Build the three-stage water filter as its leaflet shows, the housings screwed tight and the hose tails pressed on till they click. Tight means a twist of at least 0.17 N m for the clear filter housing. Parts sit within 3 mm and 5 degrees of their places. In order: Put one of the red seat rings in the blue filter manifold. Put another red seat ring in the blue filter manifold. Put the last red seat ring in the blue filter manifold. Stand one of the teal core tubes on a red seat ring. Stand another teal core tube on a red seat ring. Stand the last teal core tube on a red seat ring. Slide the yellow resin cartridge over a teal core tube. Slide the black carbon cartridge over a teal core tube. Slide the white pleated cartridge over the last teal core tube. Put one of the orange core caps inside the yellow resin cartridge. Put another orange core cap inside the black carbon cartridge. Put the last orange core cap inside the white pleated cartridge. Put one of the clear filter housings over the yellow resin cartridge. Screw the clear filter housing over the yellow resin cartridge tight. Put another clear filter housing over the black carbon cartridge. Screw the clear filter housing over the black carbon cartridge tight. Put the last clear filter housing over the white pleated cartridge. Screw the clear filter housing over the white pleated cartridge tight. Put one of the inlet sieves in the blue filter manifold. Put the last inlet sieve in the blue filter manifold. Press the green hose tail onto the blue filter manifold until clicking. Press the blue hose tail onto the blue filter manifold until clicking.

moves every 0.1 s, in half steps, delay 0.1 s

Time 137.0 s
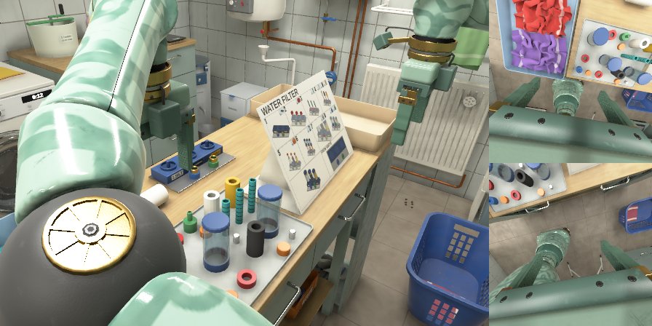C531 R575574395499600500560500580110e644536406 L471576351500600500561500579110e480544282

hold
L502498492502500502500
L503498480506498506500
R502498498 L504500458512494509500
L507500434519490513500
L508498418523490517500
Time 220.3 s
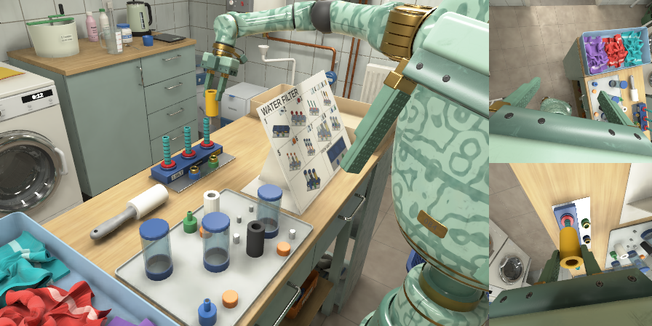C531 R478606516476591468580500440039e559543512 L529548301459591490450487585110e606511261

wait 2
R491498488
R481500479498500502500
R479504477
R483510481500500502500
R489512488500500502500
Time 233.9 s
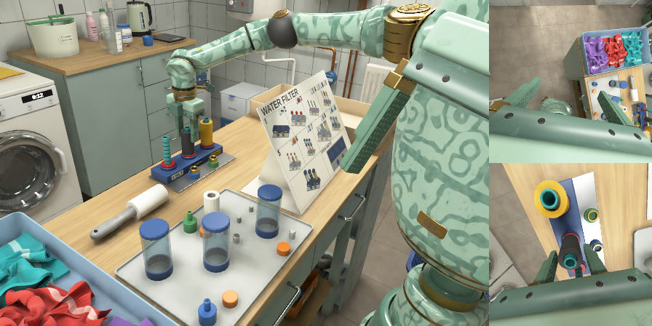C531 R460629494500600500577500436049e529549492 L529548301459591490450487585110e606512261

R504430492
R513434469504494498504
R525468435508486494500
R532500411510482492500
R534514402510480490500
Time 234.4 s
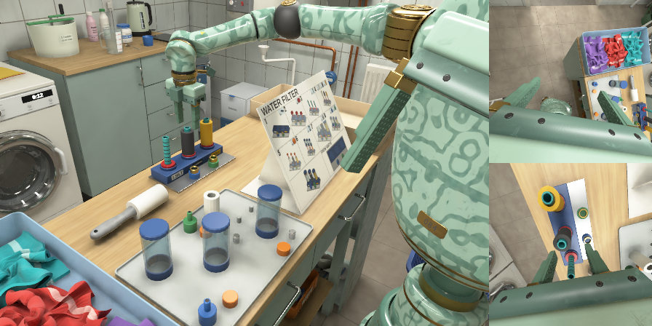C531 R464617485502600504581501441053e531544495 L529548301459591490450487585110e606512261

R536516402512480491500
R536516402512480491500
R536516402512482493500
R534516402510480494500e466498459
R534516404510480494500
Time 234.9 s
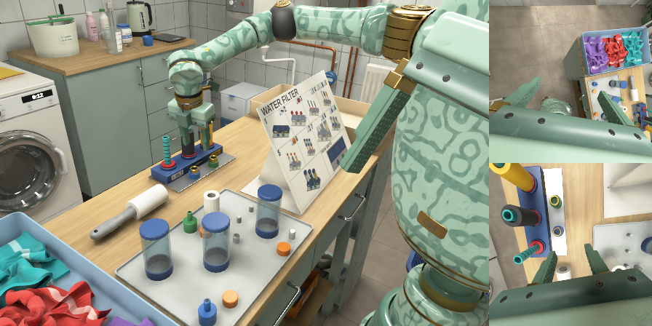C531 R473621459507599516590501456053e525544488 L529548301459591490450487585110e606511261

R534516402512480493500
R534518404512482493500
R530514407512482495500
R527512423510484498500
R520508447506488498500
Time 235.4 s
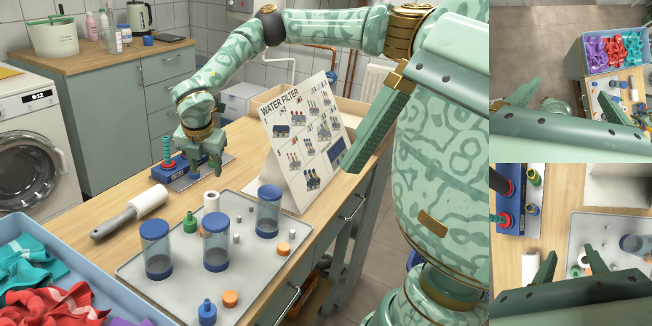C531 R481626434508596528596500472053e515546472 L529548301459591490450487585110e606511261

R511504472504494498500
R506500490
hold
hold
R500500500
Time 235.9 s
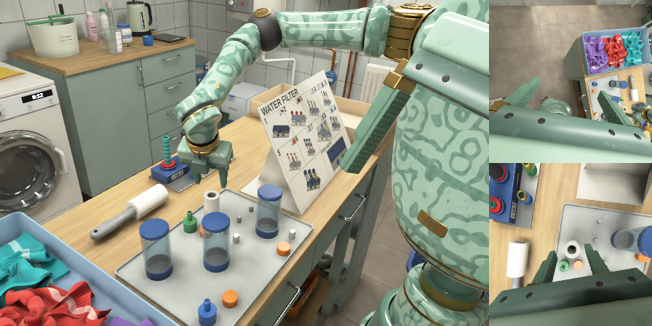C531 R483626429508595530597500476053e514546469 L529548301459591490450487585110e606511261

hold
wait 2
R500516498
R500534498
R502554498
R502562498498498502500
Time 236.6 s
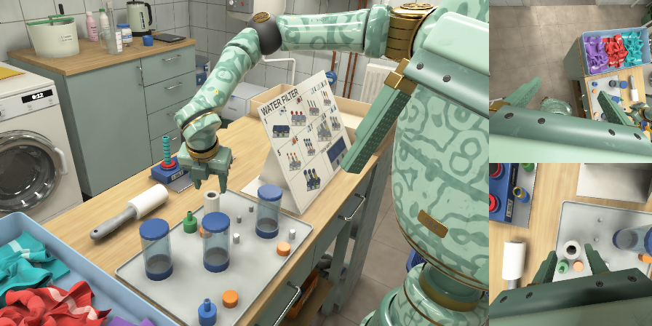C531 R483633428508595530597499476053e513550467 L529548301459591490450487585110e606511261

R500550498
R500532500
R502514500500500500500
hold
hold
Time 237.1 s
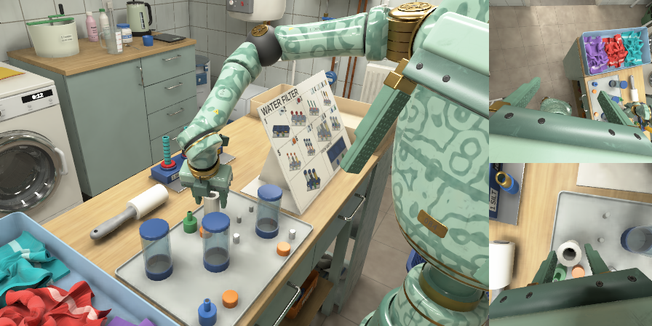C531 R483641428507595530597500477053e513554465 L529548301459591490450487585110e606511261

R500498500500500500480
hold
hold
hold
R500500500500500500493
R500500500500500500504
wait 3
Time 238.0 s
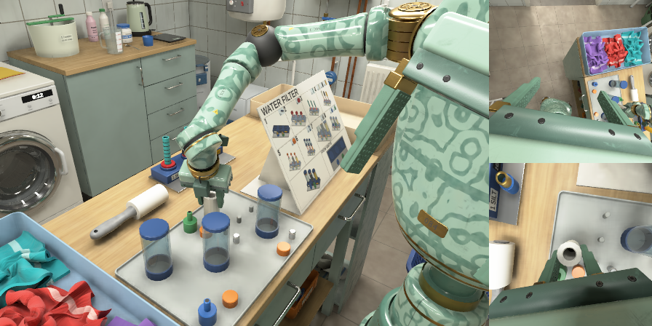C531 R483641428508595530597500477038e513554465 L529548301459591490450487585110e606511261

hold
R500484502
R500464502
R494432508500498500500
R489412517500496500500
R475404535500490500500
R466412552500486500500
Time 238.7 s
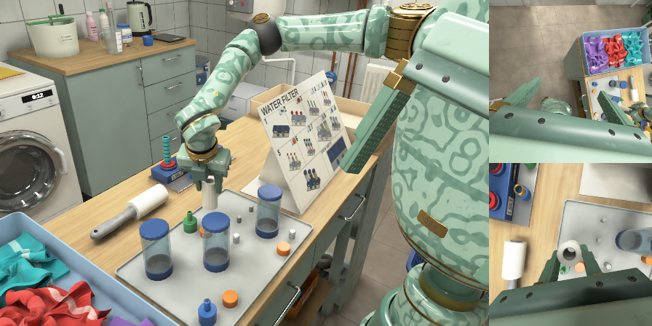C531 R481626430506595530598500479038e514545471 L529548301459591490450487585110e606511261

R453426570502482498500
R447446578502478498500
R440458587502474500500
R438464591500474502500
R438468591500474500500
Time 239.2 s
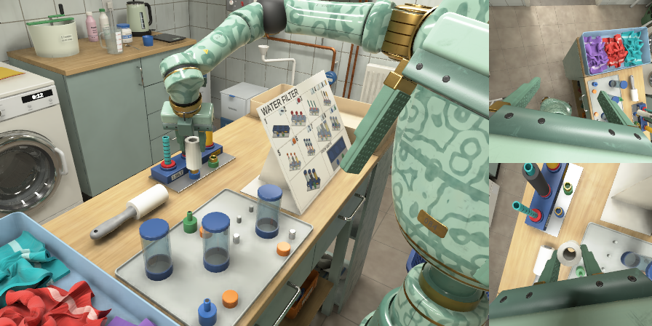C531 R468611450501595531600500498038e519537480 L529548301459591490450487585110e606511261

R438470591500474500500
R438470589502474500500
R438468591502474500500
R442472587502474500500
R447482580500476502500
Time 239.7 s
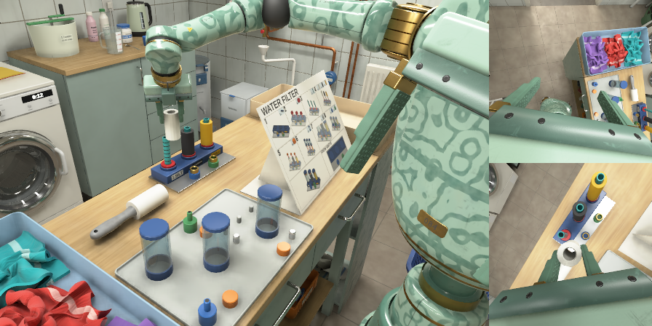C531 R452603474494595530598499521038e521535482 L529548301459591490450487585110e606511261

R462502554500484502500
R481520525502492502500
R494518506
R500508500
hold
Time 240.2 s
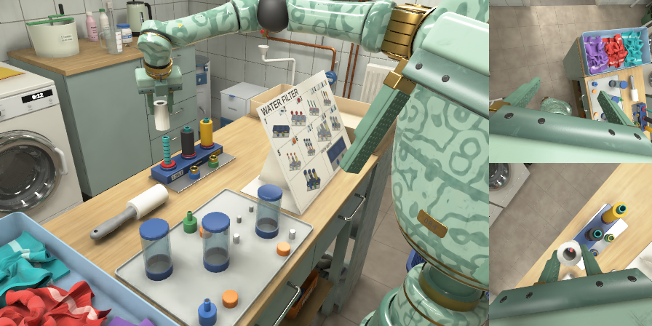C531 R445605483490595530595500531038e520538481 L529548301459591490450487585110e606511261

hold
hold
hold
hold
R507502486
R513506473
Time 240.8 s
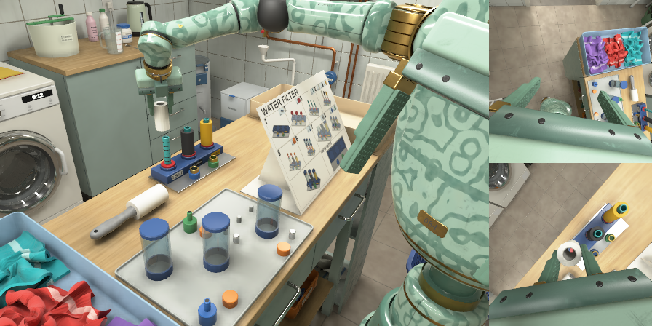C531 R446605481490595529595500531038e520538481 L529548301459591490450487585110e606511261

R515512469
R513516473498500500500
R507518484
R504518496
R502526500
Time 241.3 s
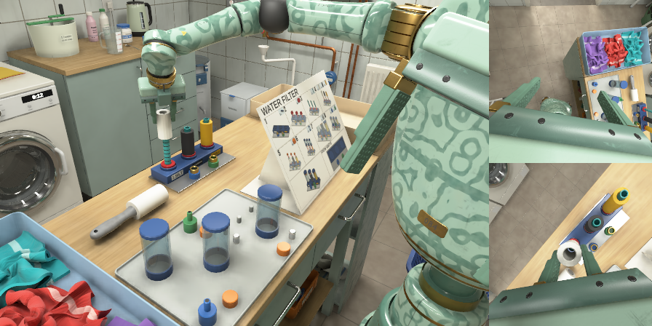C531 R448609477490595529595500531038e520539482 L529548301459591490450487585110e606511261

R500538500
R500552500
R500560500
R502564500
R502560500
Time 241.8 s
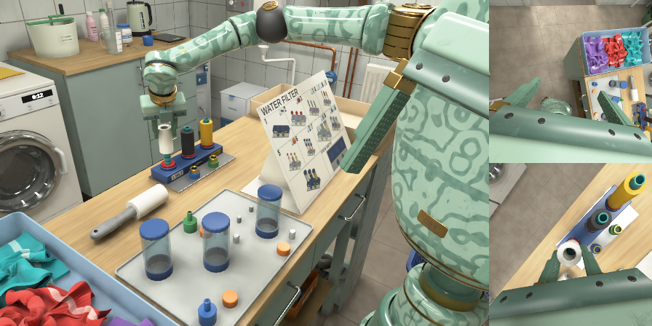C531 R448625477490595529595500531038e518545478 L529548301459591490450487585110e606511261

R502546500
R500528500
R500512498
hold
R502502500500498500500
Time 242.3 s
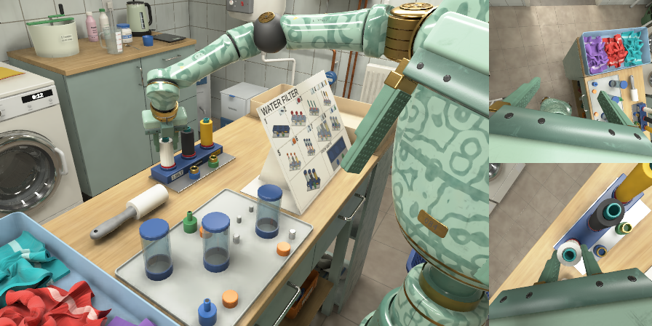C531 R448630477490595529595501531038e517549476 L529548301459591490450487585110e606511261

hold
hold
R502502500500500500511
hold
hold
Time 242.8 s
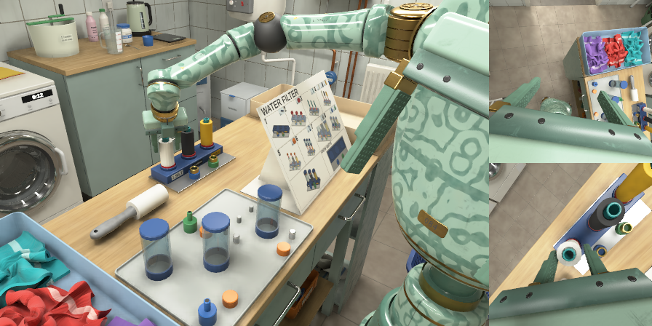C531 R448630477490595529595501531049e518549477 L529548301459591490450487585110e606511261

hold
R500494500
R500482500
R500466500
R504438494500502498500
R511422480498504498495
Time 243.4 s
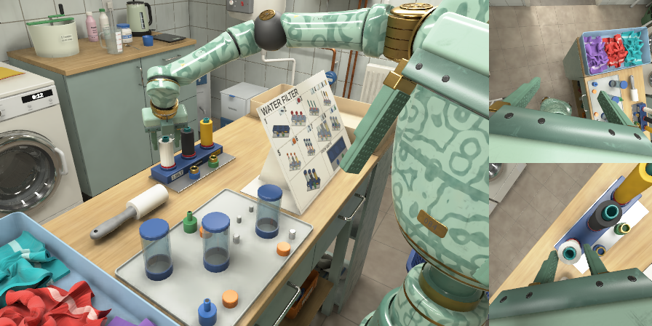C531 R448625477490595529595501531049e518545479 L529548301459591490450487585110e606511261

R526442447496506498500
R538478414494508498500
R544500398492512498500
R545504394492512496500
R547504394492512496500
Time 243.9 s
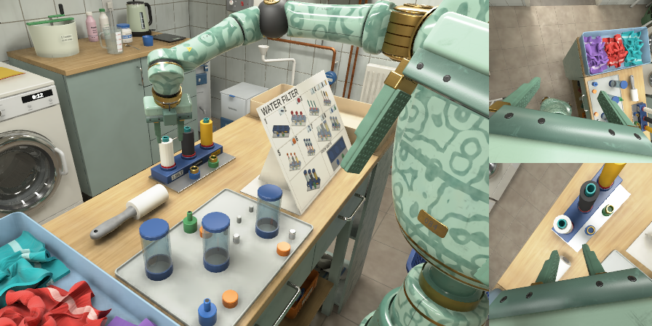C531 R457616456494597525597501524044e518541479 L529548301459591490450487585110e606511261

R546506396490512498500
R547506394490512498500e485500473
R545506394490512496500e480498463
R545504394492512498500
R545502394492512498500
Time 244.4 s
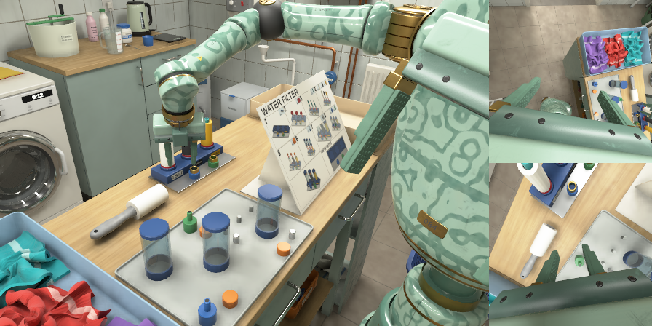C531 R467617431497598518599500514044e514541471 L529548301459591490450487585110e606512261

R548504396490510498500
R546504396490510498500
R546506396490512500500
R544504396490512500500
R546504396490512500500
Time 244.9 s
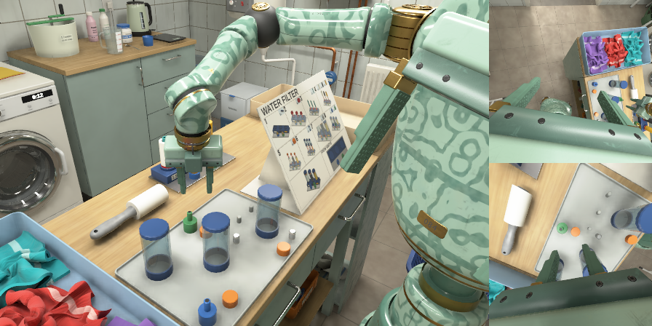C531 R479619404499599511600500504044e510544458 L529548301459591490450487585110e606512261

R546502396490510500500
R545506394490510500500
R544512400492510500500
R542532404492510500500
R536554416492510500500
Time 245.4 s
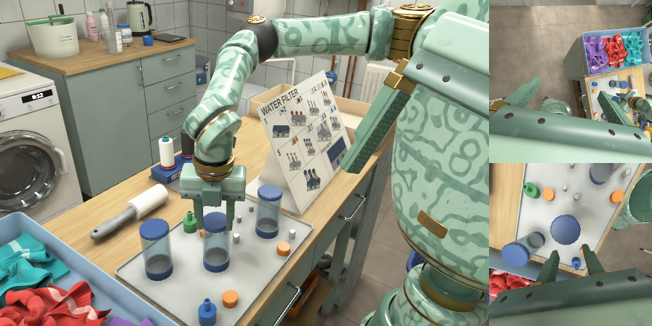C531 R491621377500600504600500494044e508549441 L529548301459591490450487585110e606512261

R527576441494506500500
R517586465496504500500
R507574486
R502548498498500502500
R500524502
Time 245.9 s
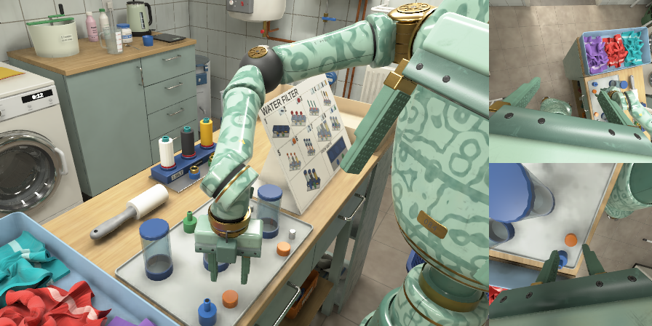C531 R496639365501600500599499489044e510561431 L529548301459591490450487585110e606512261

R500508502
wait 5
R500498502
hold
hold
hold
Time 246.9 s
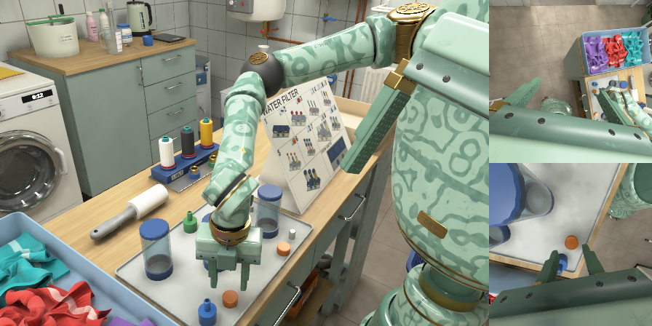C531 R495641365500600500599500489044e511562432 L529548301459591490450487585110e606512261

R502510502
R502522504
R504534504
R504540504
R502534502
R500522500
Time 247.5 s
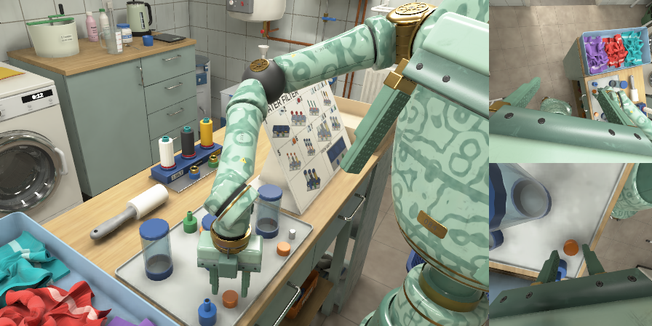C531 R496649366500600500599500489044e512567431 L529548301459591490450487585110e606512261

R500508500
hold
hold
hold
R500500500500500500481
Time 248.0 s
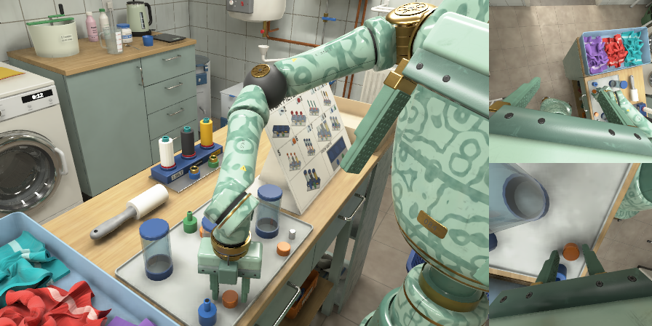C531 R496651366500600500599500489044e512567430 L529548301459591490450487585110e606512261

hold
R502498500
hold
hold
R500500500500500500494
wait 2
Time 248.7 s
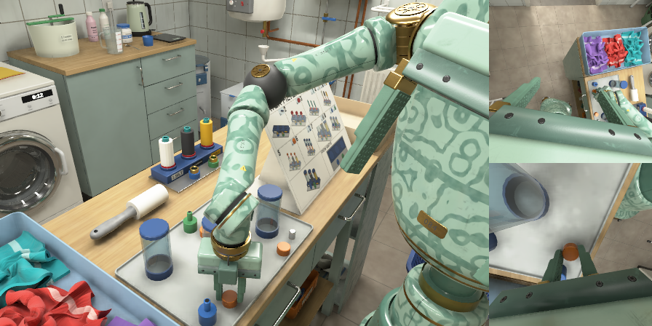C531 R496651366500600500599500489030e512567430 L529548301459591490450487585110e606512261

R500484500
R500464502
R500432506
R499408512
R495396526500502500500
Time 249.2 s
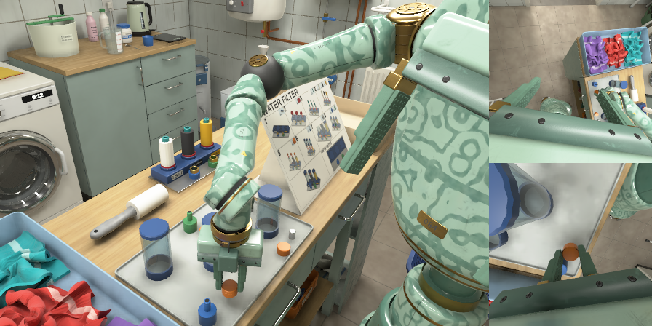C531 R496638367499600500599501490030e510560434 L529548301459591490450487585110e606512261

R494398540500504498500
R493410558500504498500
R491422574502504498500
R490438591502506498500
R488452603502506498500
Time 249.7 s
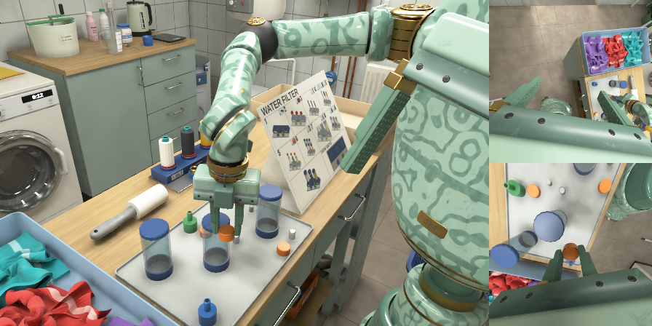C531 R494616383500600499599500486030e509546452 L529548301459591490450487585110e606512261

R487468609500506498500
R487480611500508498500
R487490613502508500500
R485492611502506500500
R485494613502506500500
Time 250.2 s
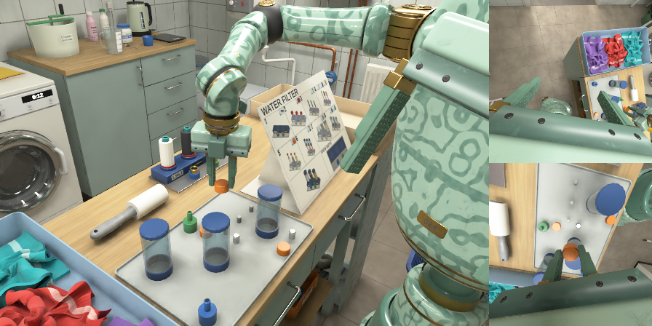C531 R490611411500600499598500480030e517542477 L529548301459591490450487585110e606512261

R487494613502506498500
R487494613500506500500
R485494609500508500500
R485494611502508500500
R485492611502506500500
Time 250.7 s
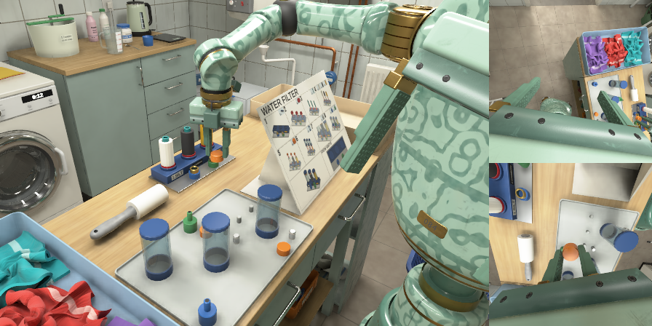C531 R485609443500600500597500474030e531541495 L529548301459591490450487585110e606512261

R487492611502506500500
R487494611500506500500
R485494611500508500500
R485494611502508500500
R487494609502506500500
